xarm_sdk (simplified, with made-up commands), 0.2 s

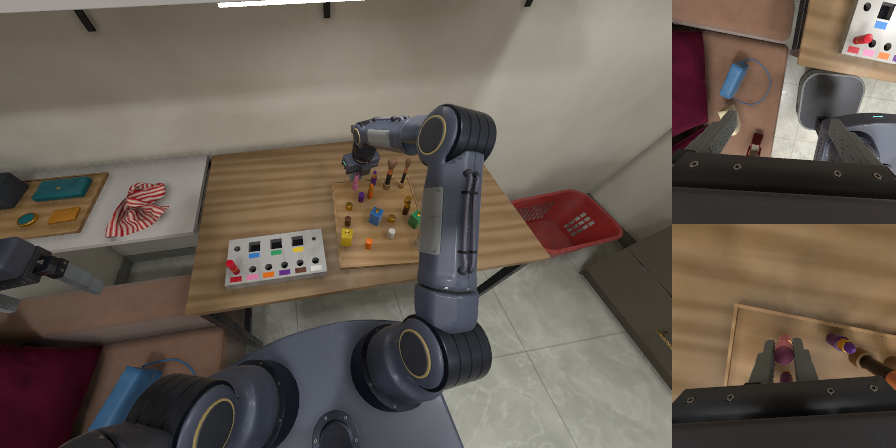R 641 -237 72, 25 3 -97, 12 -99 0, 20. L 270 384 322, 0 0 -100, 0 -100 0, 110. Camera 41 -16 705, 55 -14 -83, -24 -97 0
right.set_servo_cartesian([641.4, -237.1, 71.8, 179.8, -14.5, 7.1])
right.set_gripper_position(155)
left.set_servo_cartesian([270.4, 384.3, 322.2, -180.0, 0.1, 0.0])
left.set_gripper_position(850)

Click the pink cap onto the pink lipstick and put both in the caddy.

right.set_servo_cartesian([639.3, -237.9, 57.6, 179.8, -14.1, 7.1])
right.set_gripper_position(1)
left.set_servo_cartesian([270.4, 384.5, 321.9, -180.0, 0.1, 0.0])
